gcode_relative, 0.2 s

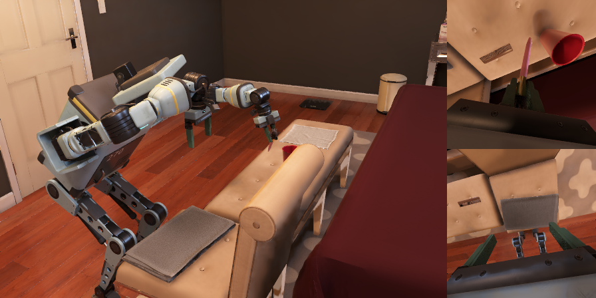R 518 -11 931, 0 0 -100, 0 -100 0, 110. L 604 485 747, 33 -3 -94, 58 80 18, 20. Camera 1291 -1218 1546, -44 79 -42, 88 47 -4

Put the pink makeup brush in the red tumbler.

T2 G91 G1 X8.3 Y27.9 Z13.5 A-5.3 B-5.1 C3.7 S14.7
